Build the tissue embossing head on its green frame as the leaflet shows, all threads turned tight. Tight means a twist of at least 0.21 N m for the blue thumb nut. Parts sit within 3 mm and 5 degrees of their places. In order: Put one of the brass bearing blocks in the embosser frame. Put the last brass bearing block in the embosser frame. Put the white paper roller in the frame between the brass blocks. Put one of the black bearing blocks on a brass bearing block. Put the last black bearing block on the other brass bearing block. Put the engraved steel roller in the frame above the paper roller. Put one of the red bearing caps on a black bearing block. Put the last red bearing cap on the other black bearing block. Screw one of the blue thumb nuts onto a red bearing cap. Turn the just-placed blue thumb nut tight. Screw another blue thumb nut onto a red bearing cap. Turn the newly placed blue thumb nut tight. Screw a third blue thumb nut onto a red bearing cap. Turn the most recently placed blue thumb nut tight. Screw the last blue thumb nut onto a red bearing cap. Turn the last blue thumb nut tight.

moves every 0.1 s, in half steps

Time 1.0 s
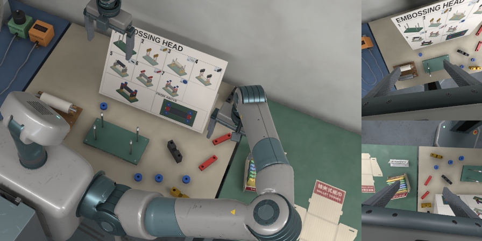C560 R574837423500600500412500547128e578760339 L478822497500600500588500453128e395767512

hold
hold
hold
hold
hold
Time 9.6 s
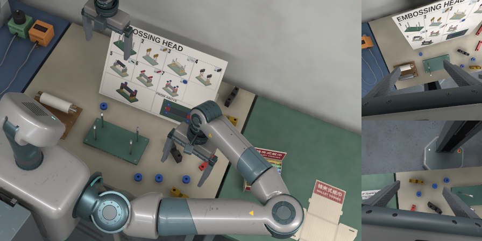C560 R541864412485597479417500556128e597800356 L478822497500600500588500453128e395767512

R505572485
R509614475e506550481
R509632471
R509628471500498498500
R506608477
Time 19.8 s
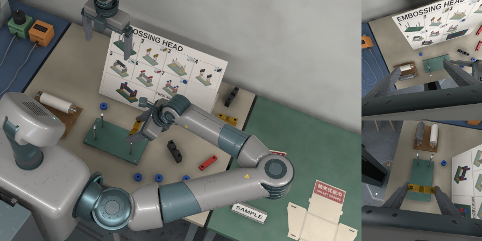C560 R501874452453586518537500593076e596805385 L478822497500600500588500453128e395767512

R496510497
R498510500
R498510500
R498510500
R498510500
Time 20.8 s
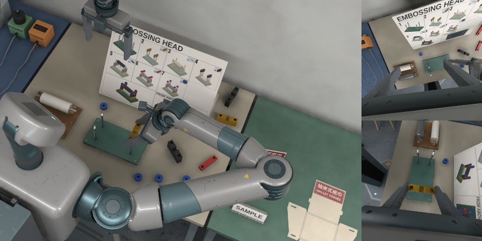C560 R501879452453586519537500593076e596808386 L478822497500600500588500453128e395767512

R498496500
hold
hold
hold
hold
hold
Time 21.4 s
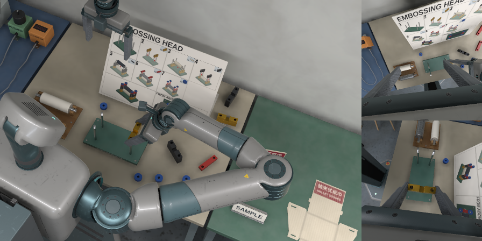C560 R501879452453586518537501593076e596808386 L478822497500600500588500453128e395767512

hold
R498496498
R496496497
R496498497
R496502497
R498506498
R498508498
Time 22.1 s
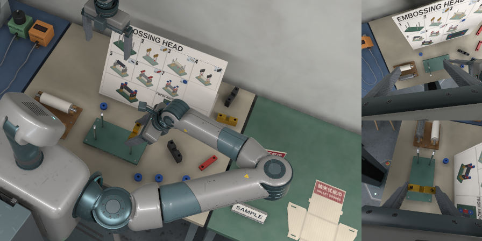C560 R501879452453586518537500593076e596809386 L478822497500600500588500453128e395767512

R498506498
R498502498500500498500
hold
hold
hold
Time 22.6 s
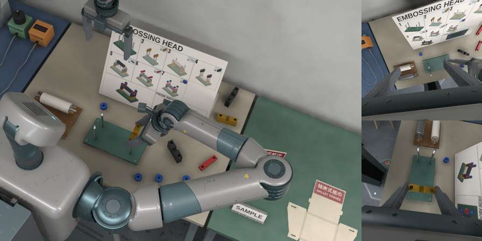C560 R501881452454587518537500593076e596809386 L478822497500600500588500453128e395767512

hold
hold
hold
R496496499
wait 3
R498522498
R498552498
R498580498
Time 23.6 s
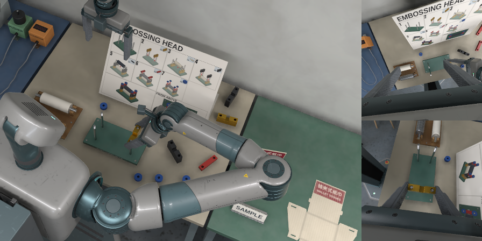C560 R501885452454587519537500593076e596811387 L478822497500600500588500453128e395767512

R498590498e500554512
R498580498e500546510
R498562498e498532512
R498534498
R498516498
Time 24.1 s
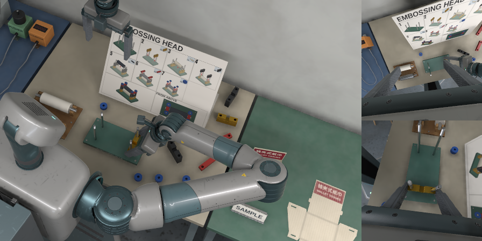C560 R501900452454587519537500593076e596820389 L478822497500600500588500453128e395767512

hold
hold
hold
R496498499500500500511
hold
hold
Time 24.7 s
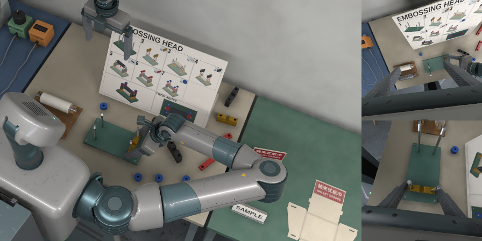C560 R501900452454587519537500593087e596820389 L478822497500600500588500453128e395767512

hold
R498480498
R498446498
R498406498
R498374500e503428482
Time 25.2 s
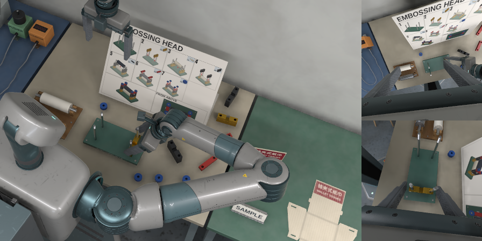C560 R501891452454587519537500593087e596817388 L478822497500600500588500453128e395767512

R502370500e499428482
R508388500e498434479
R536424503497498493460e501456476
R576460508494496487460e504474468
R616490512492494480460e507490461
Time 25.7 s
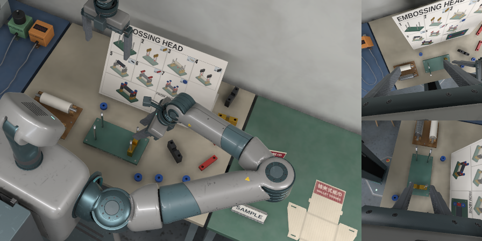C560 R508873453457589517536500593047e597805383 L478822497500600500588500453128e395767512

R640508512492494478488e505500460
R652520512490496476500e507504463
R656524513492496476500e503506472
R657528518491496474500e503504484
R659528520493494474500e501506492
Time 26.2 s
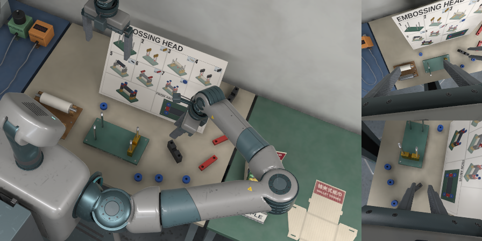C560 R540877456471595510533500594036e598805375 L478822497500600500588500453128e395767512

R658530526491494472500e498500510
R656532534491494470500
R650534549490494468500
R643538564490494466500
R627544581492494468500
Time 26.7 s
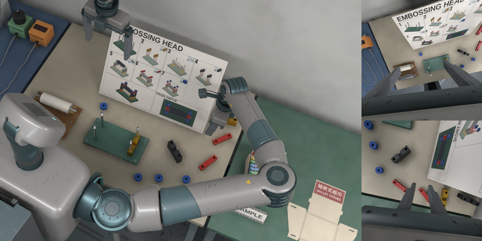C560 R571884465490599502529501596036e597805380 L478822497500600500588500453128e395767512

R612550598495496475500e478512608
R591552601497496481500e473516611
R569548597
R545538572
R524522543
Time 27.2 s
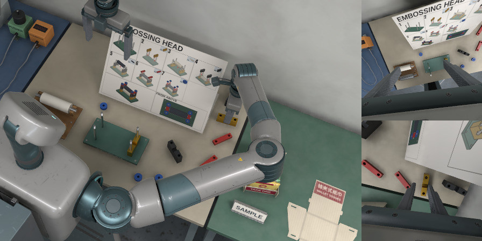C560 R587894483499600500527501596036e593809399 L478822497500600500588500453128e395767512

hold
hold
R498500502500500498500
hold
hold
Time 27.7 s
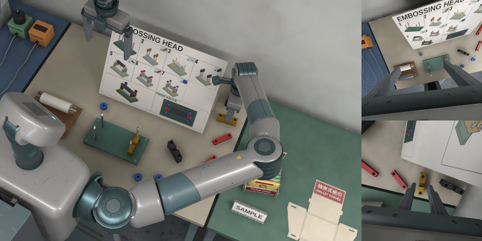C560 R588895485500600500527500596036e592809401 L478822497500600500588500453128e395767512

R496522499
R496544499
R496558499
R498552500
R496534499
